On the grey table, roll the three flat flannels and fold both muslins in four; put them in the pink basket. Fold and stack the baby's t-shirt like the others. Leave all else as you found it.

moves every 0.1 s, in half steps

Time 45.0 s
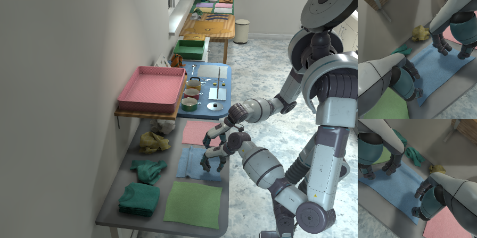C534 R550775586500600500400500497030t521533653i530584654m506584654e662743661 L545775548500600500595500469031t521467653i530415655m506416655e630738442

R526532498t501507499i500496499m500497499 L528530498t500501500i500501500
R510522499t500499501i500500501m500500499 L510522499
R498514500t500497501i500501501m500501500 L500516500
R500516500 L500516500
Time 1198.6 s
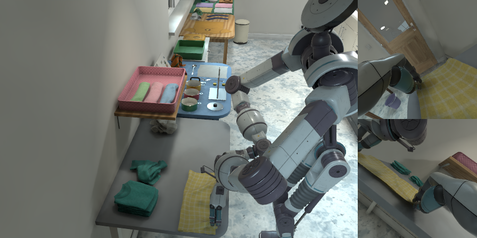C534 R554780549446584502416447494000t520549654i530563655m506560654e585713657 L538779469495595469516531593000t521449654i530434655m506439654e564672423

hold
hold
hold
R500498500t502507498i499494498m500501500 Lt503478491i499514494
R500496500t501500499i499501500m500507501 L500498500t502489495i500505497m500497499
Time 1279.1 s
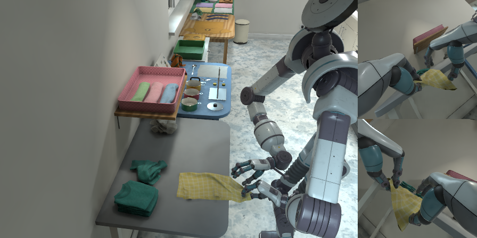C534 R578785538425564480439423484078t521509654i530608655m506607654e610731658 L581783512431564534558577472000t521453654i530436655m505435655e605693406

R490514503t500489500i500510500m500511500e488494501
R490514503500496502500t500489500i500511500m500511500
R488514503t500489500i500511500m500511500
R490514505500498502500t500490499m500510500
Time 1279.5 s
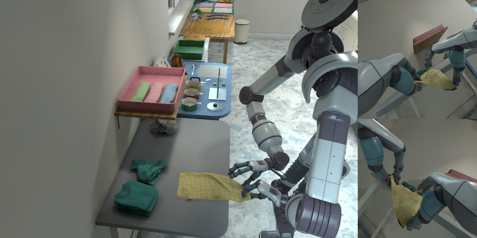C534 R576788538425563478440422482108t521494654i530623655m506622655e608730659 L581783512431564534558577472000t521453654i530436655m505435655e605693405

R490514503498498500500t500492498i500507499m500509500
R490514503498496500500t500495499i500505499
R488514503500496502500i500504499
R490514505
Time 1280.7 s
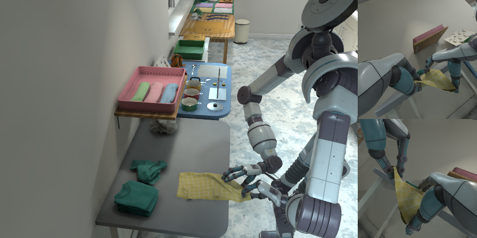C534 R569794536425561474442421480119t521487652i530629654m505629655e605729657 L581783512431564534558577472000t521453654i530436655m505435655e605693405

R489504489500496500500
R491502489
R495500486
R497500484
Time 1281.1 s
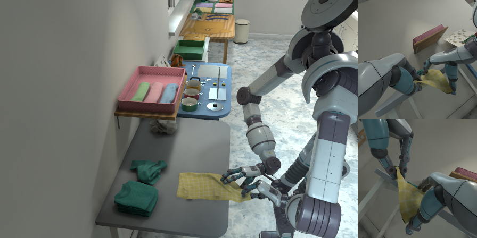C534 R567794533426561473442421479119t521487652i530629654m505629655e604729655 L581783512431564534558577472000t521453654i530436655m505435655e605693405

R497500484
R497500484e493502484
R497500484
R497498484
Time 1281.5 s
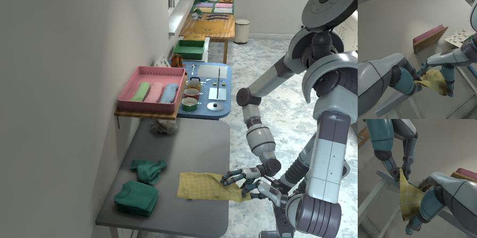C534 R567794530426561473443421479119t521487652i530629654m505629655e603730652 L581783512431564534558577472000t521453654i530436655m506436654e605692406

R497500486
R497500486
R497500486t500505501i500495501m500499500
R503496490t500509501i500492501m500495500 L500500498500502500500
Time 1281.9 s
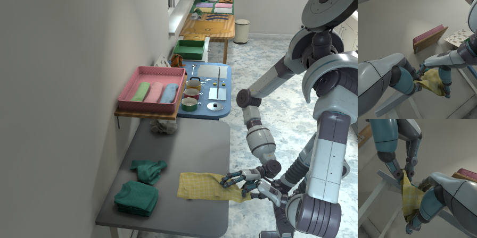C534 R566794527426561473442421479116t521491653i530625654m505628655e603731650 L581783512431564534558577472000t521453654i530436655m506436654e605693406

R510492495t500511501i500490501m500492500 L500500494
R514490499t500510500i500490500m500490500 L499498492500504500500
R514490501t500505500i500491500m500489500 L498498494
R512488501t500504500i500497500m500495500e498498502 L498498494500504500500
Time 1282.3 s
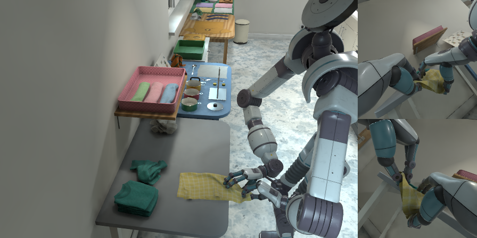C534 R569792527426561473442421479092t521502653i530613655m506615655e604731650 L581782510432564535557577471000t521453654i530436655m506436654e606691404

R512490501t500504500i500497500m500495500e498498500 L498498496
R512490499t500502500i500499500m500499500e500500502 L498498494500504500500
R512490499t500507500i500495500m500497500e502502502 L498498494
R512488499t500513500i500491500m500496500 L498498494500504500500
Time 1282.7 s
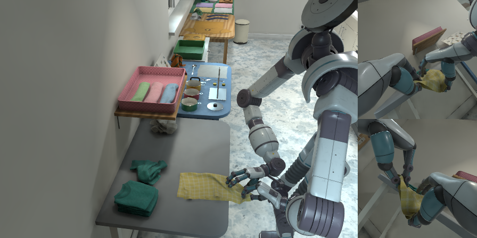C534 R571790527426562473442421479083t521508653i530609655m506612655e604731651 L580782509433564537556577470000t521453654i530436655m506436654e606689403

R512488501t501514500i500490500m500494500 L498496494
R512490501t500495500i500504500m500499500 L498498494500504500500
R512490501t500497500i500500499m500499500 L500498494
R512490501t500501500i500496500m500496500 L500498496500502500500
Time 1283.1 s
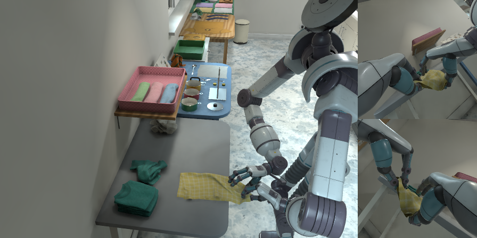C534 R574787527426562473442421479075t522511654i530605654m506609655e604731652 L580782508433564538556577468000t521453654i530436655m506436654e606687402

R514492503t500509500i500490500m500492500
R514494503t500511500i500489500m500490500
R514494503t500510500i500495500m500490500
R512494503t500502500i500495500m500490500
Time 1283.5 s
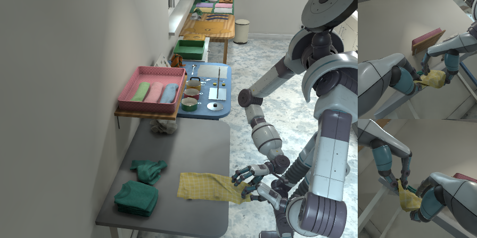C534 R577786528426562473442421479052t522523654i530594655m506597655e606731653 L580781508434564538556577468000t521453654i530436655m506436654e606687402

R512494503t500502500i500496500m500495500e500498502
R514492503t500499500i500499500m500500499e500498500
R512492503t500505499i500497500m500499500
R508496501t500501500i500499500 L500502500
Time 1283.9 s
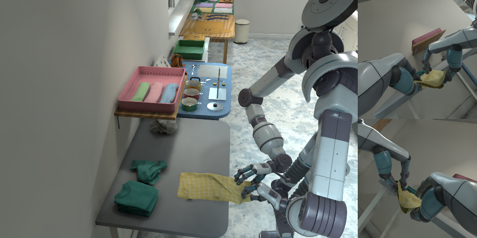C534 R579785529426561473442421479046t522525653i530591655m506593654e606731653 L580782508434564538556577468000t521453654i530436655m506436654e606687402

Rt500502499i500498499m500499500
R500500500t499500500i500501500m500498500
Ri500501500
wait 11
R502500502t500503500i500497500m500498500
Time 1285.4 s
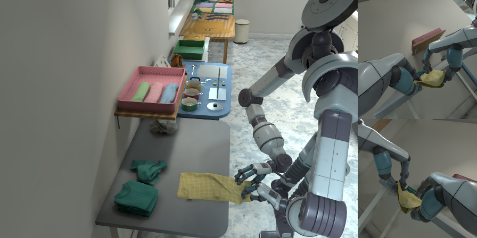C534 R579784529426561473442421479045t521525653i530591654m506591654e606731653 L580782508434564538556577468000t521453654i530436655m506436654e606687402

R504500504t501506500
R506500506500502500500t500501500i500500501m500499500
R506500506500504500500t500502500i500498500m500496500
R506500506500504500500t500504500i500495500m500495500
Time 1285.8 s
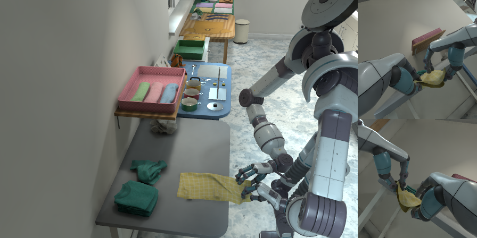C534 R580784530425561474442421480038t521529653i530588655m506587654e607731654 L580782508434564538556577468000t521453654i530436655m506436654e606687402

R506500506500504500500i500494500m500495500
R506500506500504500500t500504500i500495500m500495500
R508500505500504500500t500504500i500494500m500495500
R506500506500504500500t500504500m500495500
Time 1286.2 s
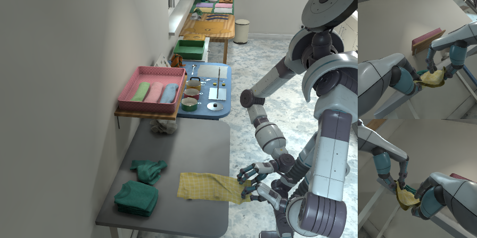C534 R582784531425562476441421481025t522534653i530580655m506580654e609732654 L580782508434564538556577468000t521453654i530436655m506436654e606687402

R506500506500504500500t500504500i500495500m500495500
R506500506500504500500t500504500i500496500m500496500
R508502505500504500500t500504500i500495500m500496500
R508502505t499505500i500494500m500495500
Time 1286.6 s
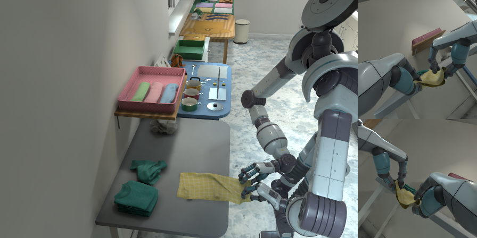C534 R583785532424562478441421483015t522539653i530574655m506575655e611733654 L580782508434564538556577468000t521453654i530436655m506436654e606687402

R508502503t499505500i500494500m500495500
R506502502t500505500i500494500m500495500
R506502500t500505500i500494500m500495500
Rt500505500i500493500m500495500
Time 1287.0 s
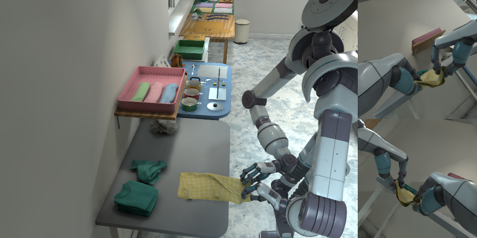C534 R585785532424562478441421483002t521545653i530567655m506568655e612734654 L580782508434564538556577468000t521453654i530436655m506436654e606687402

Rt500505500i500493499m500495500
Rt500506500m500494500
Rt500504499m500494499
Rt502516495i500490496m500495497
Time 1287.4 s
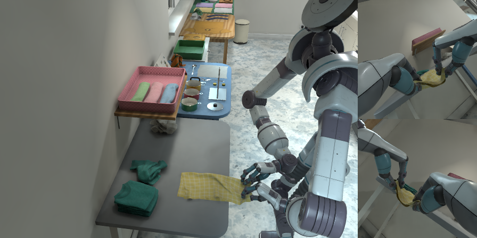C534 R585785532424562478441421483000t521544655i530563655m506564655e612734654 L580782508434564538556577468000t521453654i530436655m506436654e606687402

Rt503529490i499483493m501492495
Rt504538484i498477490m501489494
hold
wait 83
Le514500495
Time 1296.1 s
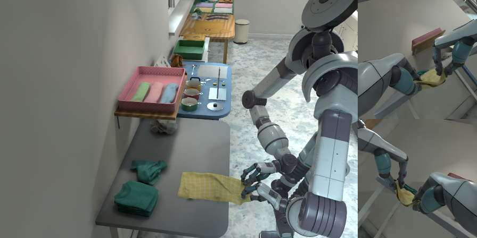C534 R585785532424562478441421483000t521545654i531562655m505563654e612734654 L580782508434564538556577468000t521453654i530436655m506436654e606687402

Le529500488
Le537502485
Re494500498 Le537502487
Le535500490
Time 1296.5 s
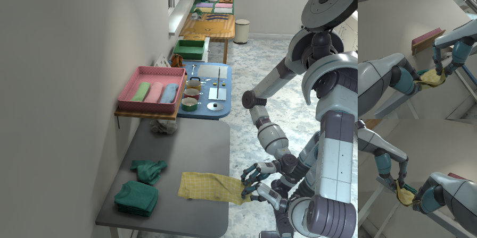C534 R585785532424562478441421483000t521545654i531562655m505563654e612734654 L580782508434564538556577468000t521453654i530436655m506436654e612687400

Le535500490
Le535502490
Le534504492
Le532500492
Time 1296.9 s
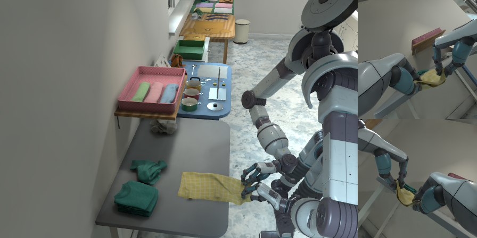C534 R585785532424562478441421483000t521545654i531562655m505563654e611734654 L580782508434564538556577468000t521453654i530436655m506436654e619688398

Le534500492
Le534502494
Le534502494
Le532504496
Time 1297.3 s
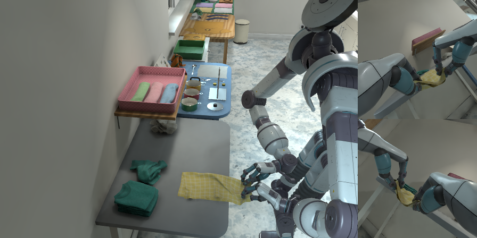C534 R584785532424562478441421483000t521545654i531562655m505563654e611734654 L580782508434564538556577468000t521453654i530436655m506436654e626688397

Le532504496
Le532502496
Le534502496
Le534504498
